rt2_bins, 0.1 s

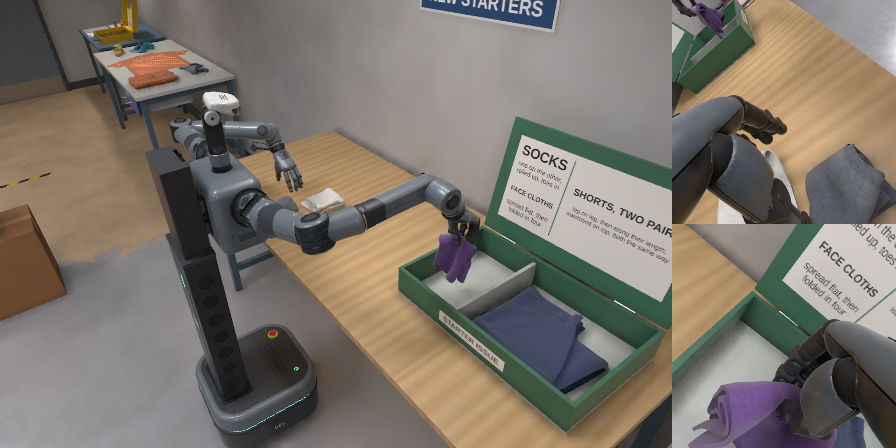R 549 -576 231, -4 1 -100, 100 5 -4, 5, tips 9 39 121, 24 57 124, 6 64 126, -13 56 122. L 359 227 129, 0 0 -100, -11 99 0, 96, tips 17 13 122, 29 -105 124, 6 -107 125, -18 -107 121. Base. Camera -310 -1376 1076, 40 72 -56, 85 -52 -6

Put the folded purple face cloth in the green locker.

0 128 128 120 127 128 127 255 128 128 128 128 128 128 128 128 128 128 128 128 128 128 128 128 128 128 0 128 128 128 128 128 128 128 128 128 128 128 128 128 128 128
